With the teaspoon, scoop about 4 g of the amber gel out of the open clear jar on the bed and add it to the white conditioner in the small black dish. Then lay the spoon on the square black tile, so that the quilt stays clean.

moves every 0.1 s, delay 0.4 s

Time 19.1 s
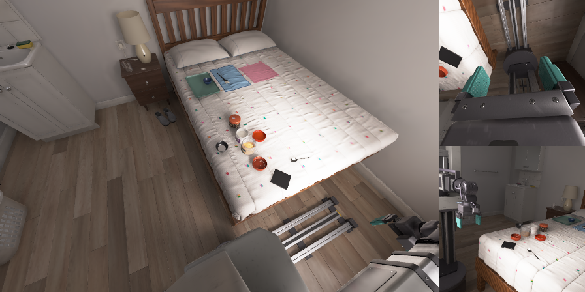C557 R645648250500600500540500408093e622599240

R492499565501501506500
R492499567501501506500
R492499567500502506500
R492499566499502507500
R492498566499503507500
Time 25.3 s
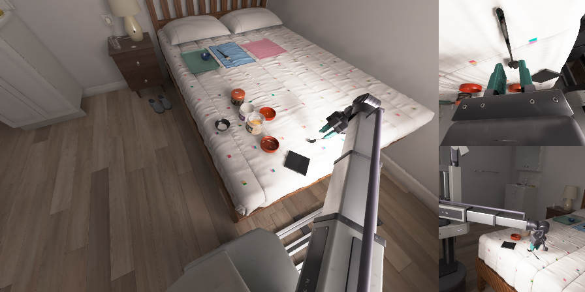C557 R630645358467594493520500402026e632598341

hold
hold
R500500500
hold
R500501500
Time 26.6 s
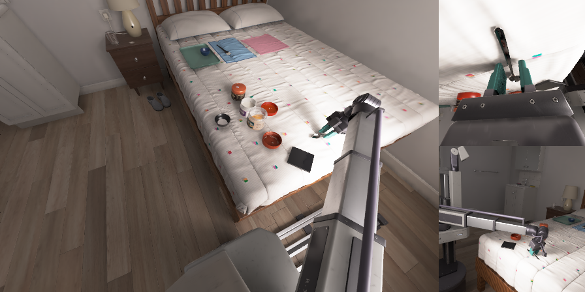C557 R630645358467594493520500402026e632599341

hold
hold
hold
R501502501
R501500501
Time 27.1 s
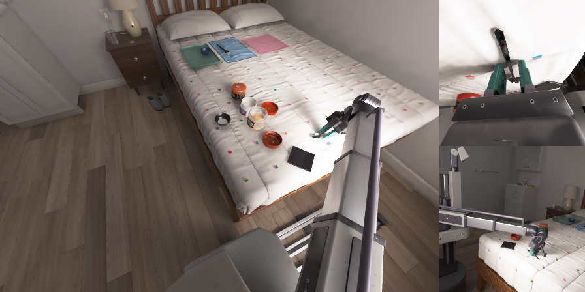C557 R631644359467594493520500402026e633599341

R501499501
hold
hold
hold
hold
hold
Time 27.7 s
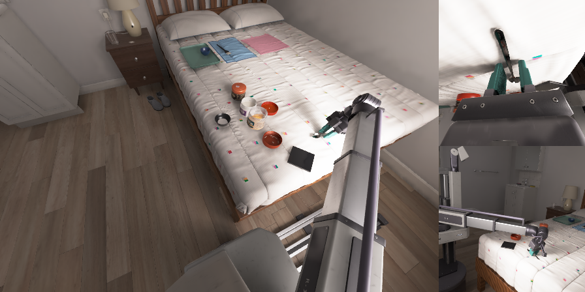C557 R630644359467594493520500402026e633599341

R500500500500500500486
hold
hold
hold
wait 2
R500500500500500500494
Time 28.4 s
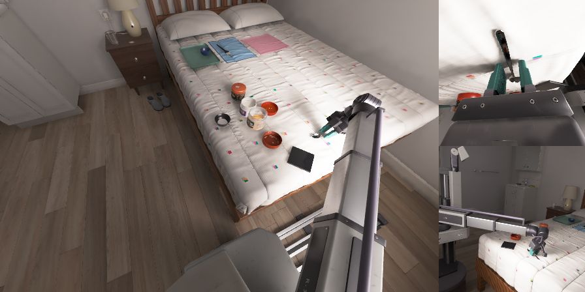C557 R631645359467594493520500402026e633599341

hold
hold
hold
hold
R500500500500500500490
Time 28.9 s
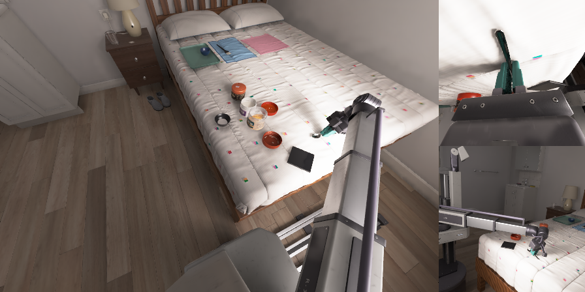C557 R631645359467594493520500402006e633599341

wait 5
R500496500e499495501
R500489500e499489501
R500480500e500481501
R500473500e501476501
R500468500e503474501
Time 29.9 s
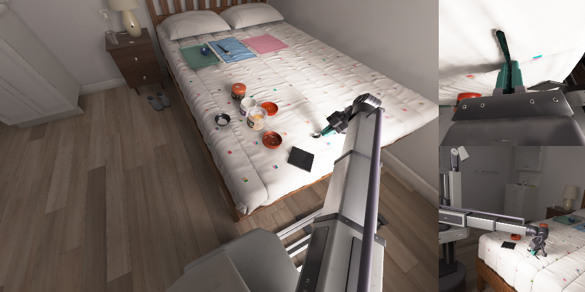C557 R631645359467594493520500402005e633599341

R500468500e502474501
R500468500e502474501
R500469500e500475501
R500469500e500475501
R500470500e500475501
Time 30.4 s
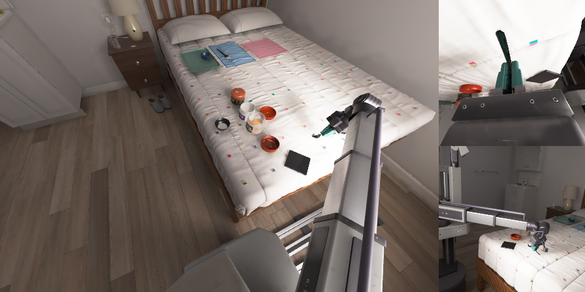C557 R630645359466594493520500402005e633600341

R500469500e500475501
R500469500e500474501
R500469500e500474501
R500473500e498475500
R500480500e498479500
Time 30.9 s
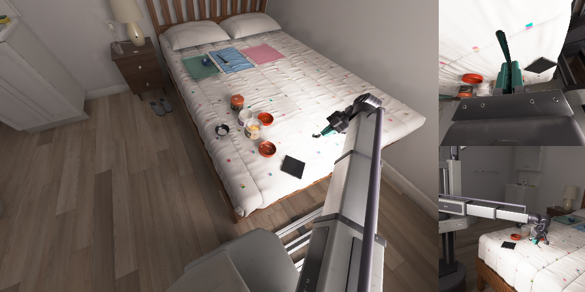C557 R630644359466594493520500402005e633600341

hold
hold
hold
hold
hold
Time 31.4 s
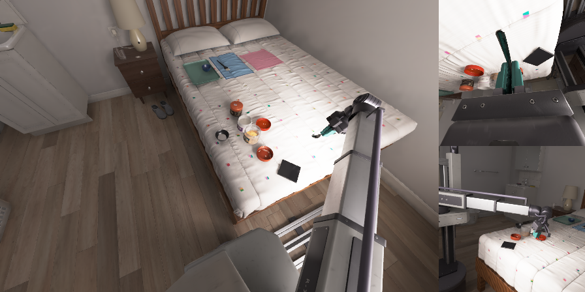C557 R631645359467594493520500402005e633599341

R492500502499501499500
R483500503499502498500
R471501506499504497500
R463502507499505496500
R453503510499506496500
R446503511499506495500
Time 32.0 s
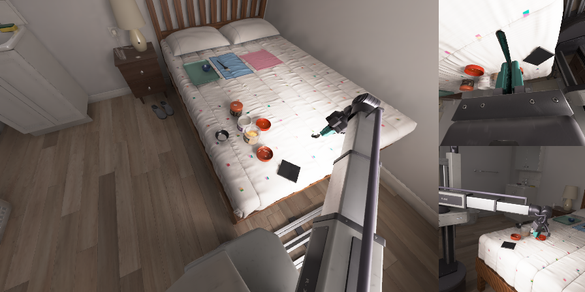C557 R629645359467594493519499402005e632599341

R441502512499507495500
R440502513500507495500
R441502513500507495500
R441501514501507495500
R440501514501507496500
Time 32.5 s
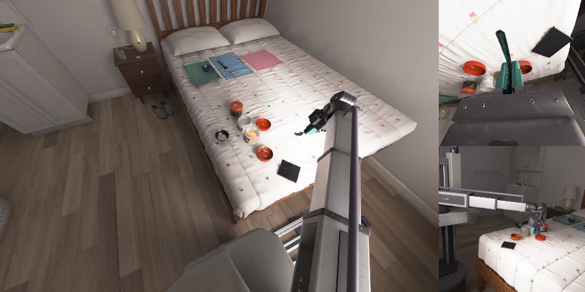C557 R612646363473596494512497401005e613599344

R440501514501506496500
R440502515501506497500
R442502515502506497500
R449501514502505498500
R456500511502504498500
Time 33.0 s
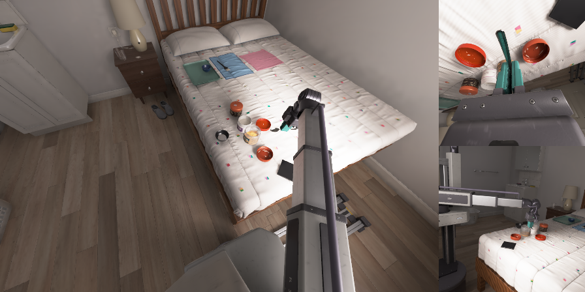C557 R581647370481598497499496400005e585599347

R469500508502503499500
R479500505501502499500
R490500503
hold
hold
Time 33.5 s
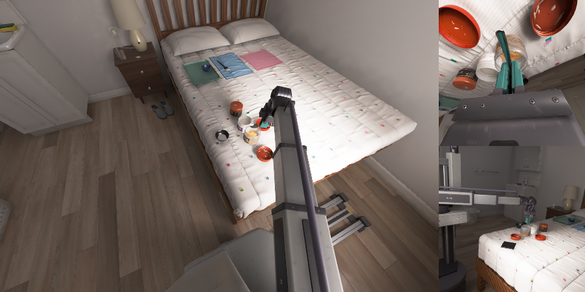C557 R556647376486599500490499400005e561599351

hold
R500500499499500497500
R500501498498500492500
R500501497497499486500
R500501497496499482500
R499498497495499477500
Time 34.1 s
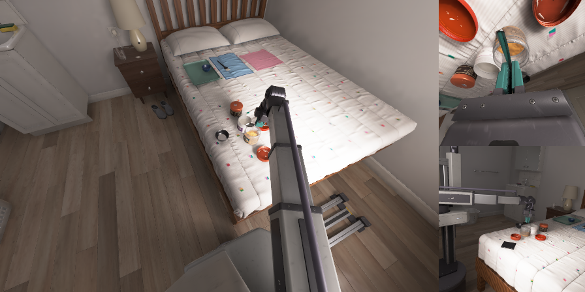C557 R552647377487599501489500401005e556599352

R500494499496499473500
R499488501497499470500
R498484503498499470500
R497482505499500473500
R497483505500500477500
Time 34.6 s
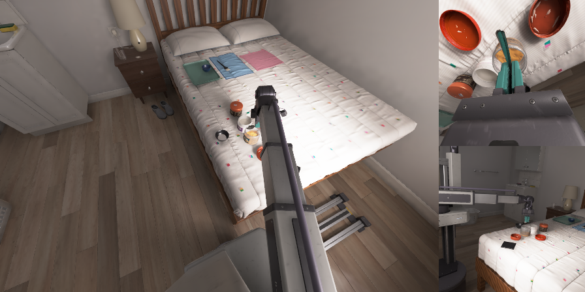C557 R552647376513599495489496401005e547599353

R497486504500500484500
R497489503501500489500
R499494502501500494500
hold
hold
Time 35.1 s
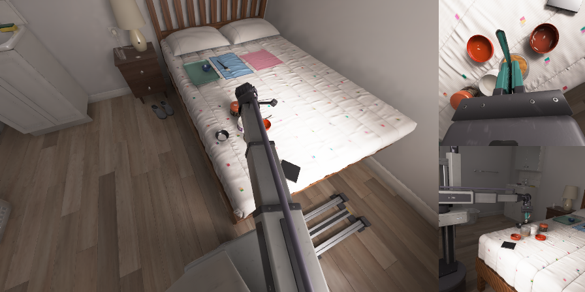C557 R552640377553585493489499401005e529599356

hold
R499502500
R499508500e499508501
R500516500e499516501
R500525500e501522501
R500531500e503525501
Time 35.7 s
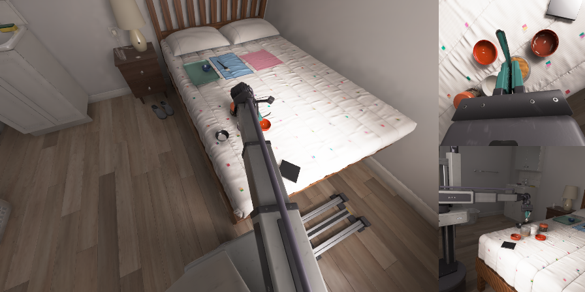C557 R551638378559581494489501401005e524599356

R500532500e502526501
R500531500e502526501
R500531500e501526501
R500530500e500525501
R500529500e500525501
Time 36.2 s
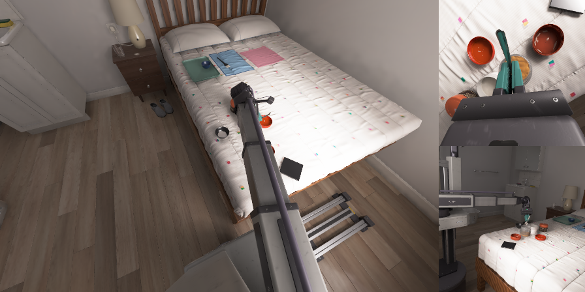C557 R551639378558581494489501401005e525598356

R500526500e499525502
R500519500e497521502
hold
hold
hold
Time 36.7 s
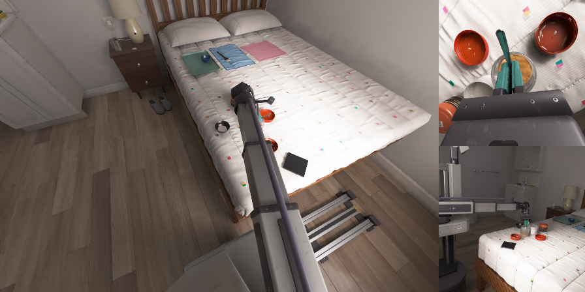C557 R551639378557582494489501401005e525598356

R499502501499500502500
R497504501499501504500
R497506501500501506500
R497505500501500506500
R498504500501500505500
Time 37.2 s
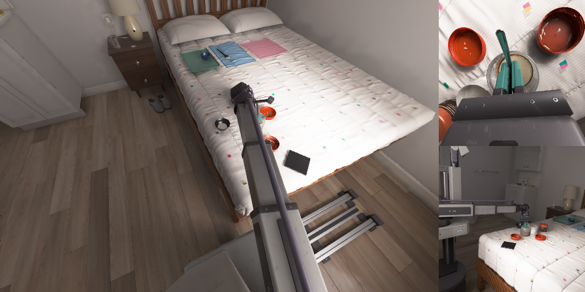C557 R551638378559581494489501401005e524599356

R499503500
R500502500500500502500
R500501500500500501510
R500500500500500500508
hold
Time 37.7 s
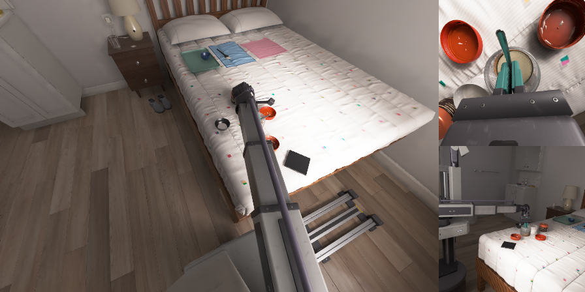C557 R550640378552585494488500401005e526599356

hold
hold
hold
hold
hold
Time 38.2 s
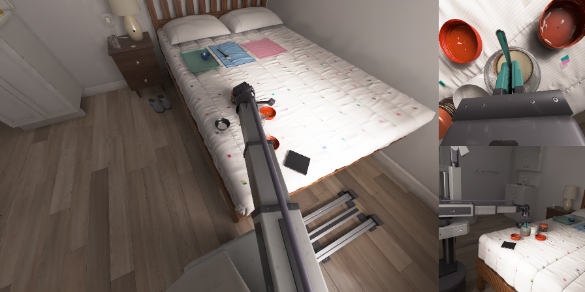C557 R550641378551586494488500401008e526599356

R500498500
R500492500e500492500
R500483500e500483500
R500474500e499477500
R500469500e497474501
